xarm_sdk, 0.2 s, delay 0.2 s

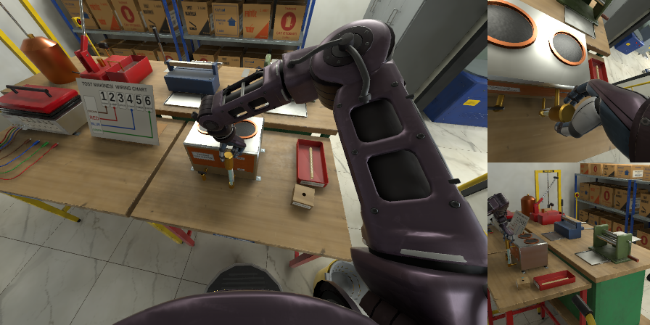R 483 43 226, -21 23 -95, 65 -70 -31, 36, tips 13 15 104, 20 64 105, 5 64 105, -8 36 47, -18 35 43. Base. Camera 127 -2 650, 61 -1 -79, -2 -100 0
arm.set_servo_cartesian([483.2, 42.6, 225.9, -162.2, -0.2, 43.0])
arm.set_gripper_position(381)
arm.move_thumb(13.2, 15.3, 104.4)
arm.move_index(20.2, 64.0, 105.2)
arm.move_middle(5.3, 64.0, 104.8)
arm.move_ring(-8.2, 35.8, 46.7)
arm.move_little(-18.4, 35.2, 43.0)
base.move(0.0, 0.0, 0.0)

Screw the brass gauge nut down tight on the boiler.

arm.set_servo_cartesian([482.5, 43.7, 225.7, -168.3, -0.4, 92.0])
arm.set_gripper_position(413)
arm.move_thumb(13.2, 13.5, 104.4)
arm.move_index(20.2, 64.4, 105.1)
arm.move_middle(5.3, 65.3, 105.2)
arm.move_ring(-8.2, 34.3, 51.2)
arm.move_little(-17.9, 32.7, 45.5)
base.move(0.1, 0.0, 0.0)
